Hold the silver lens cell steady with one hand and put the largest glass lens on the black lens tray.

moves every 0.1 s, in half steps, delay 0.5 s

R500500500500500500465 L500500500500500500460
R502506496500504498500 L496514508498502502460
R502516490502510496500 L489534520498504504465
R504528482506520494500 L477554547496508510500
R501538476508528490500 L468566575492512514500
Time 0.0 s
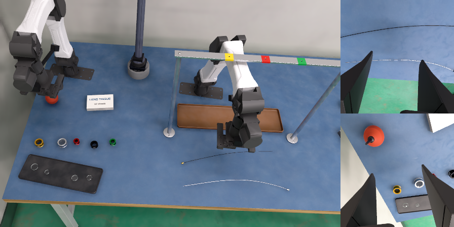C555 R403738439500600501599500486075 L570744394500600501599500488075

R501540470510532488500 L459560599488516518500
R503538466512534488500 L455544617489516522500
R503534466512536488500 L449522623489518524500
R501528464512536488500 L445500625489520524500
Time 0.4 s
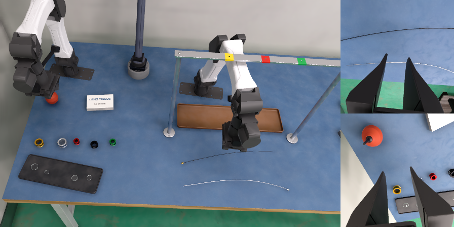C555 R403740438502600501599499483040 L569747396499600501599501487032

R499524464512536486500 L441476622489520522500
R499524464512536486500 L435456612487518520500
R499526464512536488500 L427436600486520518500
R499528464512536488500 L420420588484522514500
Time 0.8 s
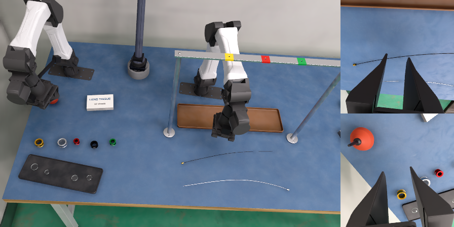C555 R403746433509599507593494465040 L561757412488599495597511478032

R501526462512536488500 L416410576484522510500
R499526464512536486500 L410404564482520508500
R499524464512536488500 L405404554480520511500
R499524462512536488500 L401408549478518513500
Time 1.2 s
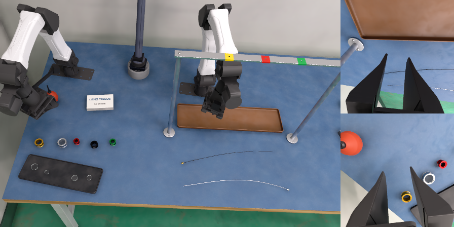C555 R404750427518598511583490446040 L551752431475596488592520466032

R499522460512536488500 L395418541476518515500
R497522460512536486500 L385430537476518519500
R497524460512536486500 L375456521475520523500
R497524460512536488500 L370490505473520523500
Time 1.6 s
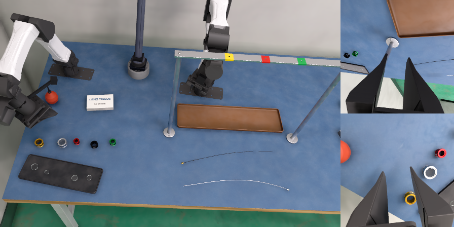C555 R404755421528595513569489429040 L536737442466592482585522452032

R497524462512536488500 L372518483472522519500
R497524460512536488500 L377544465476520511500
R497524460512536486500 L383556451480520507500
R497524458512536486500 L385562445482522504500
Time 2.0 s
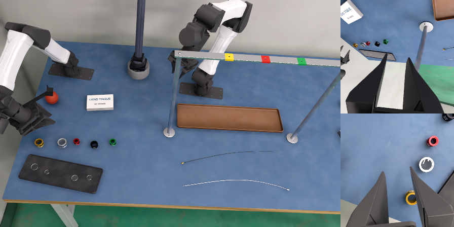C555 R404759415537592513552490415040 L517724449455586475576522438032

R497522462512534488500 L388560441482520504500
R497520464510530490500 L388556439482520504500
R497516470508524492500 L386554439484520506500
R495512476506518494500 L388556439486520506500
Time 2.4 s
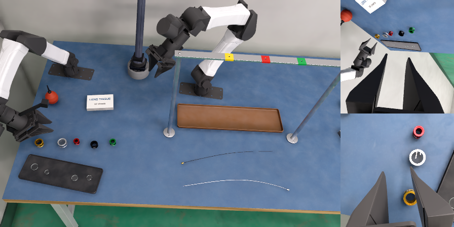C555 R403763409546588510533494406040 L496727445443576468565518426032

L388558439488520506500
R498504492502506496500 L384558437488522506500
L382556435488522508500
L380558435488522510500
